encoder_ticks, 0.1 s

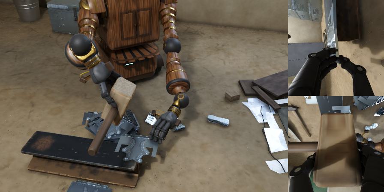R joints 62 21 67 42 -110 -141, 736 -334 405, 35 39 -85, -81 59 -6, 90, tips 0 -52 145, 23 56 147, 0 56 147, -23 56 148. L joints 54 -19 16 68 -38 -95, 766 -179 139, 47 -81 -35, -16 32 -93, 0, tips 0 12 146, 23 -4 144, 0 -3 144, -23 -2 144. Torso joints 23. Camera 1569 -590 1004, -75 33 -57, 42 91 -2
2757,2290,2811,2521,795,447,90,0,-52,145,23,56,147,0,56,147,-23,56,148,2659,1831,2231,2820,1613,968,0,0,12,146,23,-4,144,0,-3,144,-23,-2,144,23

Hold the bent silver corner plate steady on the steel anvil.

2708,2356,2840,2572,793,413,75,0,-19,141,23,36,148,0,36,147,-23,40,148,2645,1831,2243,2828,1620,967,0,0,-21,126,23,9,138,0,8,138,-23,9,138,24
